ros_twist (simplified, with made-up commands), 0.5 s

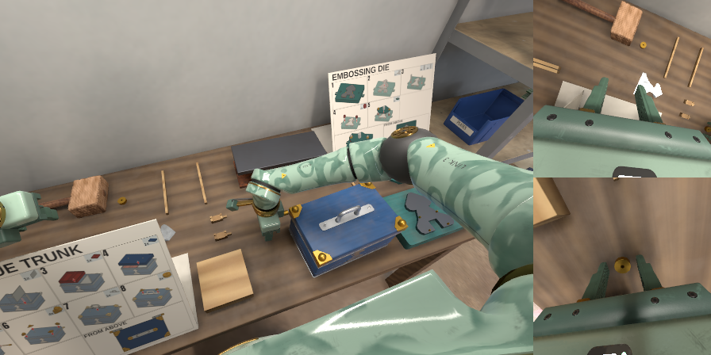R 418 -140 836, 0 0 -100, 99 -10 -1, 45. L 475 312 1072, 49 5 -87, 10 -99 0, 44. Base. Camera 100 -26 1502, 58 -21 -78, -34 -94 0

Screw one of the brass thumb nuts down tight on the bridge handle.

right_twist: {linear: {x: -0.001, y: 0.000, z: -0.002}, angular: {x: 0.00, y: 0.00, z: 0.00}}
right_gripper: {position: 0.005}
left_twist: {linear: {x: 0.000, y: 0.000, z: 0.000}, angular: {x: 0.00, y: 0.00, z: 0.00}}
left_gripper: {position: 0.044}
cmd_vel: {linear: {x: 0.000, y: 0.000}, angular: {z: 0.000}}
